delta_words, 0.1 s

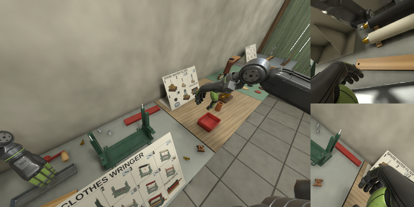R 228 335 397, 0 100 0, -63 0 78, 35, tips 15 22 124, 21 72 125, 4 72 125, -13 73 122, -28 75 109. L -519 574 171, -8 100 4, -88 -9 47, 76, tips 15 -1 124, 21 -92 125, 4 -92 125, -12 -93 122, -27 -94 107. Base. Head -14 40. Camera 671, 0 64 77, 100 0 0

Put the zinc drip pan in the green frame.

R right 0t500500500i500500500m500500500r500500500l500500500 L left 4 down 3 near 3 cw 9 close 1t500500500i500500500m500500500l500500500 B500500500
